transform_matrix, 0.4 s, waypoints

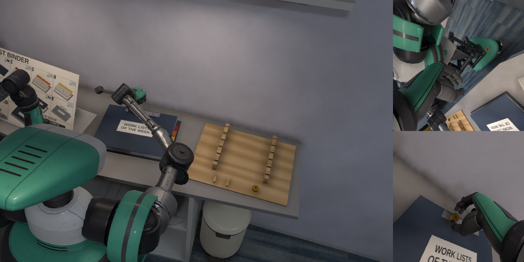R 649 40 920, 5 0 -100, 100 1 5, 31, tips 15 24 124, 24 70 126, 7 70 125, -10 40 66, -21 39 59. L 300 167 1099, 38 -43 -82, 91 2 41, 12, tips 15 -33 124, 21 -60 125, 4 -60 125, -12 -61 122, -27 -63 109. Base. Camera -311 -416 2050, 62 12 -77, 24 -97 5
right matrix: -0.013 0.999 0.047 0.649 1.000 0.013 -0.002 0.040 -0.002 0.047 -0.999 0.920; gripper: 0.031; thumb: 0.015 0.024 0.124; index: 0.024 0.070 0.126; middle: 0.007 0.070 0.125; ring: -0.010 0.040 0.066; little: -0.021 0.039 0.059
left matrix: 0.164 0.912 0.377 0.300 0.901 0.016 -0.433 0.167 -0.401 0.411 -0.819 1.099; gripper: 0.012; thumb: 0.015 -0.033 0.124; index: 0.021 -0.060 0.125; middle: 0.004 -0.060 0.125; ring: -0.012 -0.061 0.122; little: -0.027 -0.063 0.109
base: 0.000 0.000 0.000

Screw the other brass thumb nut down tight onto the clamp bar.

right matrix: -0.044 0.998 0.047 0.630 0.999 0.044 -0.001 -0.006 -0.003 0.047 -0.999 0.961; gripper: 0.033; thumb: 0.015 0.023 0.124; index: 0.024 0.071 0.126; middle: 0.006 0.071 0.125; little: -0.021 0.039 0.058
left matrix: 0.165 0.912 0.377 0.300 0.901 0.016 -0.433 0.167 -0.401 0.411 -0.819 1.099; index: 0.021 -0.061 0.126; ring: -0.012 -0.062 0.122; little: -0.027 -0.062 0.109
